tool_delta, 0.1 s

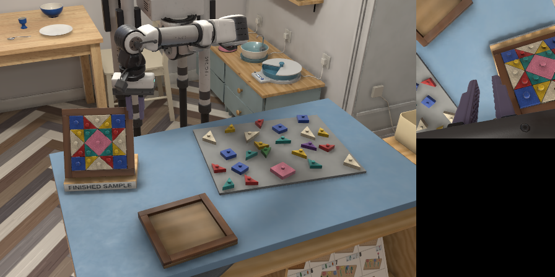R -196 674 1163, 0 100 0, -100 0 -1, 20. Base. Camera 936, 1 54 84, 100 -1 0

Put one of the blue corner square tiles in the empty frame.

R496491505 B500500500
